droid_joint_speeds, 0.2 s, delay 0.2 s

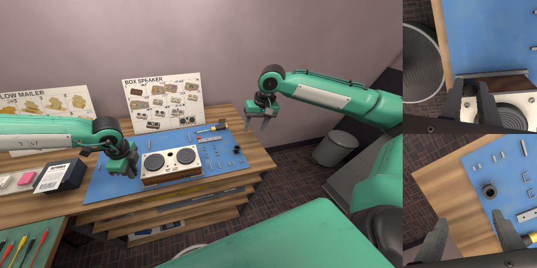R joints 95 73 -87 119 95 -96 -114, 479 -373 183, 0 -1 -100, 33 94 0, 59. L joints 113 34 -121 119 -81 65 148, 480 130 100, 0 0 -100, 94 -35 -1, 19. Torso joints 580. Base. Camera 133 -27 575, 68 -23 -70, -32 -95 0

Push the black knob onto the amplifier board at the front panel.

[0.01, 0.00, 0.00, 0.02, 0.00, -0.01, 0.01, 0.47, -0.12, -0.53, 0.21, -0.26, 0.06, 0.04, -0.15, 1.00, 0.000, 0.000, 0.000, 0.00]
